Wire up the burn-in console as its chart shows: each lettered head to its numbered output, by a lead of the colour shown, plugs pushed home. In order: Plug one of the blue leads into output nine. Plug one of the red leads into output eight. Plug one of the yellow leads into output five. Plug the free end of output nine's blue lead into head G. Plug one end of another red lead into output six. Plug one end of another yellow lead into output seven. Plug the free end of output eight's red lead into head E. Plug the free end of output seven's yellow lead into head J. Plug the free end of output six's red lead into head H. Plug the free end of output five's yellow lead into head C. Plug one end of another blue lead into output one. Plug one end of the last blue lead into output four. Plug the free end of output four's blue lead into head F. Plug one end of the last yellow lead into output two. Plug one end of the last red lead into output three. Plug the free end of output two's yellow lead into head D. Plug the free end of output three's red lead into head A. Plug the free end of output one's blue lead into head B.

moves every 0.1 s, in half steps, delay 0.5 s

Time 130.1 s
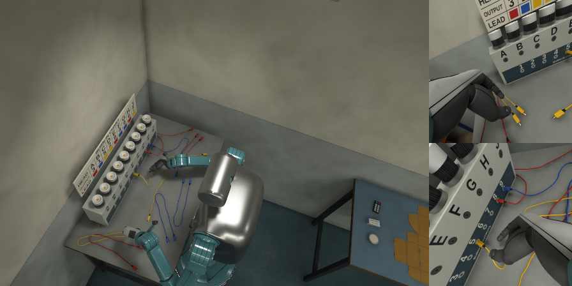C556 R467904461426546451484558579012t515527624i515567625m506542573e574885478 L451897366501594533599505484012t515472624i515434625m506456574e516886295

R554498533519452515500
R553500536516452516500
R547500538514452517500
R532500528511466513500
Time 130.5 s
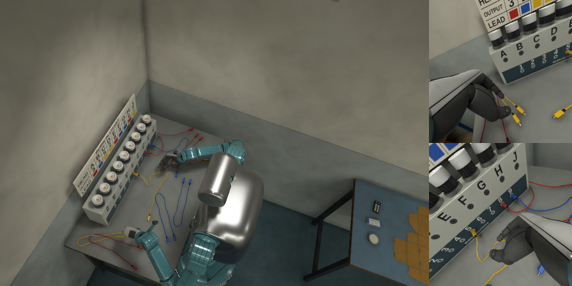C556 R478903465441551437456545577013t515527624i515567625m506543574e588868495 L451897366501594533599505484012t515472624i515434625m506456574e516886295

R516500518505480509500
R510502512502488506500
R504500513504492505500
R505502509504492505500
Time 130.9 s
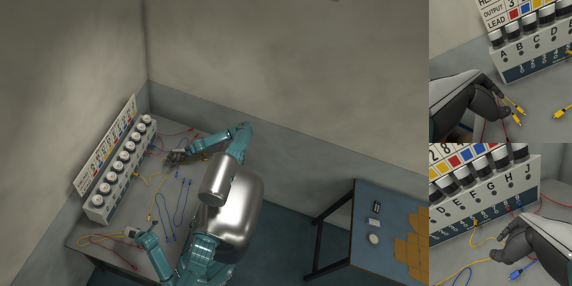C556 R490903471460554426427530561013t515527624i515567625m506543574e591841509 L451897366501594533599505484012t515472624i515434625m506456574e516886295

R509502508503490503500
R512502511501490504500
R511504513501488504500
R509504510501488502500
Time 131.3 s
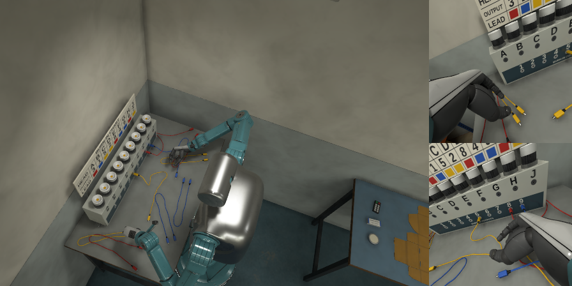C556 R493903475465554424419523554013t515527624i515567625m506543574e587832513 L451897366501595533599505484012t515472624i515434625m506456574e516886295

R512508513504484505500
R518522524506472513500
R522536531506460519500
R519548526506456519500
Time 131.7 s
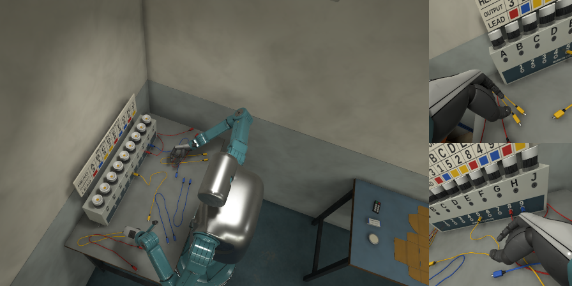C556 R495904478469555422414519548013t515527624i515567625m506543574e586829514 L451897366501594533599505484012t515472624i515434625m506456574e516886295

R510550512505460517500
R502542499502472514500e465544494
R498532494500484508500
R498520494
